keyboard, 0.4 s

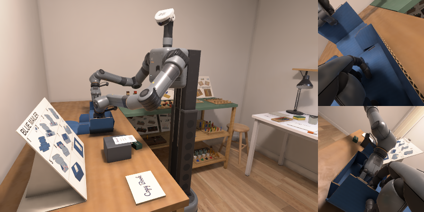R -430 331 1249, 5 99 -16, 29 -17 -94, 3, tips 18 28 108, 24 49 109, 6 45 63, -14 43 57. L -369 450 1109, 0 100 0, 48 1 -87, 29, tips 17 -15 108, 27 -77 109, 6 -44 75, -13 -40 66. Base. Camera 452, 1 25 97, 100 -4 0

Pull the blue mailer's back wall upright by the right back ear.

R> a9 f5 w23 k1 z23 thumb 0 -13 2 index 2 21 -1 middle 0 1 6 ring 0 -2 6 L> z7
